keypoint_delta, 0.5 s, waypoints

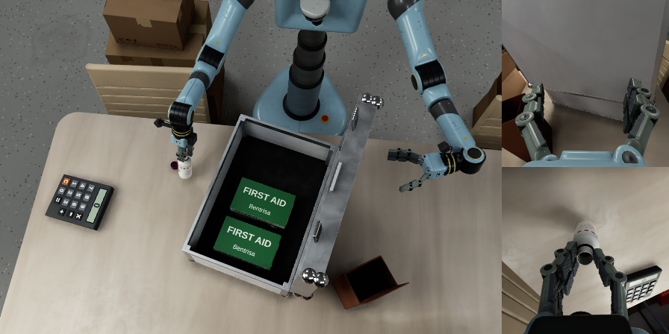R -270 1488 618, -10 97 -23, -39 -25 -89, 23. L 401 1283 476, -99 9 -12, -10 27 96, 104. Camera 1637, -2 93 36, 100 2 0

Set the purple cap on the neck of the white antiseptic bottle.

R513512423521497547530518557 L500500500501500500500500500
